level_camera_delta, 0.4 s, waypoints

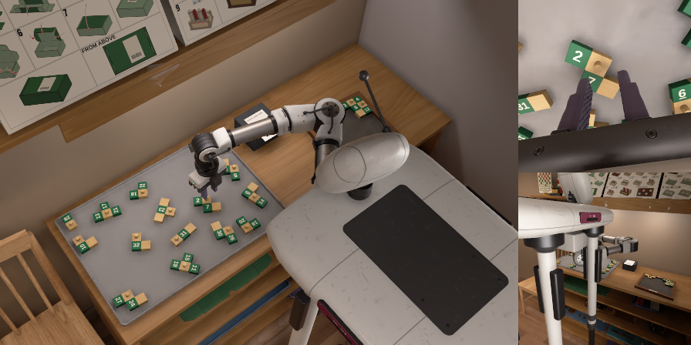R -113 1526 992, 0 100 0, 70 0 72, 30. Base. Camera 1593, 2 82 57, 100 -3 0

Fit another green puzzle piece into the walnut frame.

R495508495500499500500 B500500500
